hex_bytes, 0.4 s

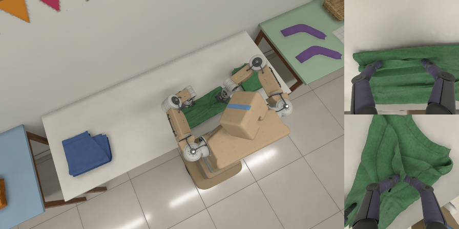R 341 1476 622, -5 99 10, 87 9 -49, 0, tips 0 -10 144, 0 6 144. L 78 1492 564, 0 100 0, 90 0 44, 91, tips 0 54 146, 0 -53 147. Base. Camera 1512, -2 94 33, 100 2 0

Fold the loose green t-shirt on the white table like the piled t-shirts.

7FB8117F1800800800A778006D284280097886183C7FB7FF80080080048180080080080080E7F4800800800
